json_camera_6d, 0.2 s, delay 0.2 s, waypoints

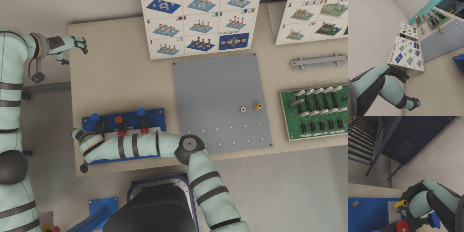R -324 81 974, 1 17 99, -81 -58 10, 7, tips 12 27 104, 20 48 105, 5 45 106. L -297 -181 789, 0 17 99, -79 61 -10, 50, tips 13 -8 105, 20 -71 106, 5 -71 106. Base. Camera 1042, 0 -17 -99
{"right": {"position": [-0.324, 0.081, 0.974], "rotation": [-0.590, 0.797, -0.130, -0.807, -0.581, 0.103], "gripper": 0.007, "thumb": [0.012, 0.027, 0.104], "index": [0.020, 0.048, 0.105], "middle": [0.005, 0.045, 0.106]}, "left": {"position": [-0.297, -0.181, 0.789], "rotation": [0.618, 0.775, -0.133, -0.787, 0.610, -0.098], "gripper": 0.050, "thumb": [0.013, -0.008, 0.105], "index": [0.020, -0.071, 0.106], "middle": [0.005, -0.071, 0.106]}, "base": [0.000, 0.000, 0.000]}

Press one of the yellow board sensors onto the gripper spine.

{"right": {"position": [-0.324, 0.083, 0.982], "rotation": [-0.591, 0.796, -0.130, -0.807, -0.582, 0.104], "gripper": 0.000, "thumb": [0.014, 0.040, 0.100], "index": [0.018, 0.040, 0.102], "middle": [0.005, 0.040, 0.102]}, "left": {"position": [-0.297, -0.181, 0.789], "rotation": [0.616, 0.776, -0.134, -0.787, 0.608, -0.104], "gripper": 0.050, "thumb": [0.013, -0.008, 0.105], "index": [0.020, -0.071, 0.105], "middle": [0.005, -0.071, 0.106]}, "base": [0.000, 0.000, 0.000]}
